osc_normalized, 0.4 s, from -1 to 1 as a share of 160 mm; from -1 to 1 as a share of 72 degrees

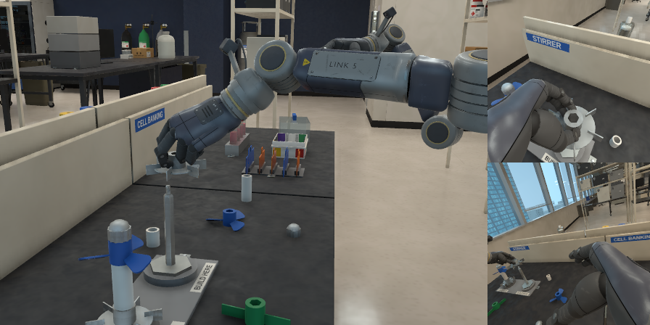R 536 -87 365, -2 85 -52, 94 19 27, 96, tips 15 -12 123, 21 106 124, 4 106 125, -13 107 122, -28 104 102. L 668 473 232, 52 -29 -80, -48 -87 0, 23, tips 15 -28 124, 24 -66 125, 6 -66 125, -10 -42 56, -22 -42 51. Base. Camera 226 1157 438, 40 -88 -26, -91 -42 1

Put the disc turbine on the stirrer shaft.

[0.000, 0.000, 0.000, 0.000, 0.000, 0.000, -1.00, 0.000, 0.000, 0.000, 0.000, 0.000, 0.000, 0.000, 0.000, 0.000, 0.000, 0.000, 0.000, 0.000, 0.000, 0.000, 0.064, 0.067, -0.060, 0.000, 0.000, 0.000, 0.83, 0.000, 0.000, 0.000, 0.000, 0.000, 0.000, 0.000, 0.000, 0.000, 0.000, 0.000, 0.000, 0.000, 0.000, 0.000, 0.000, 0.000, 0.000]
